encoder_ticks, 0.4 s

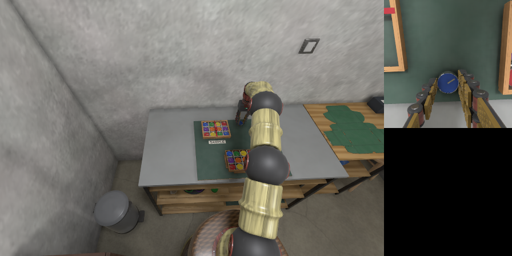R joints 32 59 16 49 0 56 -16, 704 -411 40, 0 0 -100, 27 96 0, 35. Torso joints 236. Base. Camera 53 161 943, 60 -20 -77, -31 -95 0
2407,2717,2234,2606,2052,2681,1864,35,236,0,0,2048

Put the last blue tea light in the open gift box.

2417,2612,2276,2704,2052,2646,1853,32,236,0,0,2048
